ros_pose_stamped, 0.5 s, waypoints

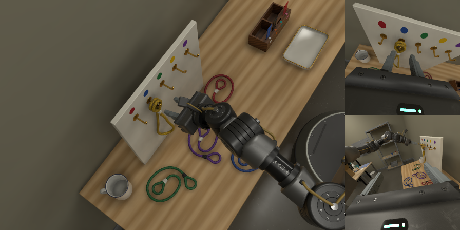R 430 -39 461, 16 98 -7, 98 -17 -10, 110. L 667 508 399, 83 -9 -55, -11 -99 0, 38. Camera 348 829 1327, 30 -29 -91, -86 -48 -13
right_pose: {position: {x: 0.4303, y: -0.0389, z: 0.4614}, orientation: {x: -0.582, y: -0.444, z: -0.497, w: 0.467}}
right_gripper: {position: 0.1100}
left_pose: {position: {x: 0.6673, y: 0.5077, z: 0.3986}, orientation: {x: 0.879, y: -0.048, z: 0.474, w: 0.027}}
left_gripper: {position: 0.0381}

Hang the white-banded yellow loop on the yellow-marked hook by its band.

right_pose: {position: {x: 0.4300, y: -0.0391, z: 0.4614}, orientation: {x: -0.582, y: -0.444, z: -0.497, w: 0.467}}
left_pose: {position: {x: 0.7088, y: 0.5108, z: 0.3127}, orientation: {x: 0.881, y: -0.048, z: 0.470, w: 0.028}}
